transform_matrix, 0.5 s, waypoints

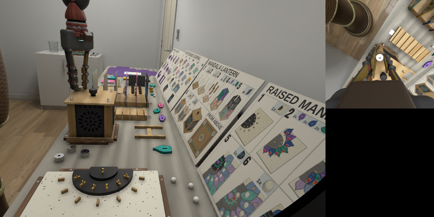R 436 155 161, 0 0 -100, 53 85 0, 22. Base. Camera 868 -489 359, -18 92 -34, 97 22 9
matrix: -0.850 0.527 -0.003 0.436 0.527 0.850 -0.002 0.155 0.001 -0.004 -1.000 0.161; gripper: 0.022
base: 0.000 0.000 0.000

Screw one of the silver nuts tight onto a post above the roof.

matrix: -0.148 0.989 -0.005 0.437 0.989 0.148 0.000 0.155 0.000 -0.005 -1.000 0.161; gripper: 0.014
